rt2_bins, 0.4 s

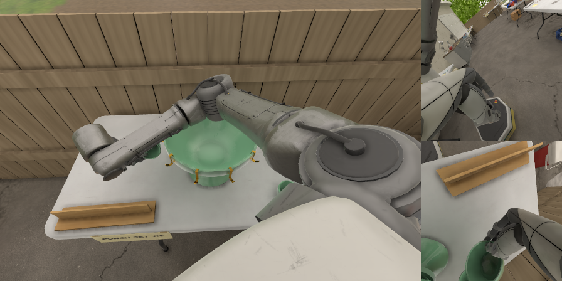R 594 -98 139, 14 -80 -58, 35 59 -73, 0, tips 17 41 134, 25 56 136, 7 57 134, -11 47 60. L 484 300 352, 0 0 -100, 93 -37 0, 21, tips 14 -25 134, 16 -76 135, 7 -47 80, -11 -43 71. Base. Head -38 50. Camera 117 -46 723, 50 -39 -77, -61 -79 0

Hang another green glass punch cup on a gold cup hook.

0 125 126 124 123 127 130 255 128 128 128 128 128 128 128 128 128 128 128 128 128 128 128 128 128 128 205 128 128 128 128 128 128 128 128 128 128 128 128 128 128 128 128 128
